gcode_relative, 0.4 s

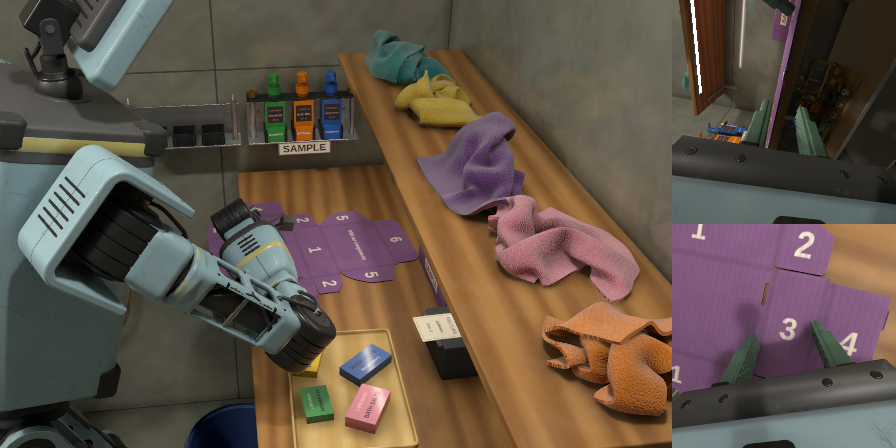R 432 -28 19, 45 3 -89, 4 -100 -2, 64. L 342 199 -4, 87 -49 0, 0 0 -100, 30. Base. Camera -268 -1134 937, 52 68 -51, 80 -61 1

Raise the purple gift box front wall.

T1 G91 G1 X13.2 Y-22.8 Z52.3 A18.7 B4.6 C0.8 S7.7
T2 G91 G1 X59.7 Y-20.8 Z2.2 A0.0 B0.4 C4.0 S30.3
